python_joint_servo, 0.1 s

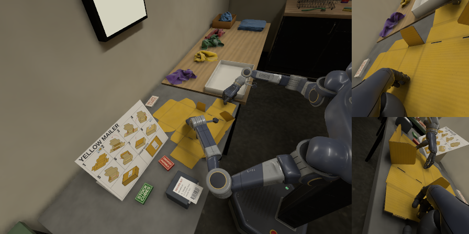R joints 60 66 -79 76 104 -70 -68, 527 -237 15, 11 12 -99, 27 95 14, 23, tips 17 21 106, 17 74 108, 6 43 74, -10 40 66, -21 39 60. L joints 35 73 -85 76 76 -52 -6, 596 91 15, 3 -1 -100, -71 70 -3, 96, tips 15 13 122, 21 -106 124, 3 -107 125, -13 -107 122, -28 -104 102. Torso joints 477. Base. Camera 250 651 834, 46 -52 -72, -80 -59 -8
right.servo_j([1.042, 1.159, -1.374, 1.319, 1.809, -1.230, -1.192])
right.gripper.move(0.023)
right.move_thumb(0.017, 0.021, 0.106)
right.move_index(0.017, 0.074, 0.108)
right.move_middle(0.006, 0.043, 0.074)
right.move_ring(-0.010, 0.040, 0.066)
right.move_little(-0.021, 0.039, 0.060)
left.servo_j([0.617, 1.275, -1.481, 1.327, 1.320, -0.906, -0.111])
left.gripper.move(0.096)
left.move_thumb(0.015, 0.013, 0.122)
left.move_index(0.021, -0.106, 0.124)
left.move_middle(0.003, -0.107, 0.125)
left.move_ring(-0.013, -0.107, 0.122)
left.move_little(-0.028, -0.104, 0.102)
torso.move(0.477)
base.move(0.000, 0.000, 0.000)

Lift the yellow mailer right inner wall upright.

right.servo_j([1.034, 1.138, -1.380, 1.301, 1.793, -1.219, -1.210])
right.move_thumb(0.017, 0.021, 0.107)
left.servo_j([0.614, 1.247, -1.502, 1.318, 1.303, -0.888, -0.097])
left.move_thumb(0.025, 0.009, 0.123)
left.move_middle(0.003, -0.111, 0.125)
torso.move(0.476)
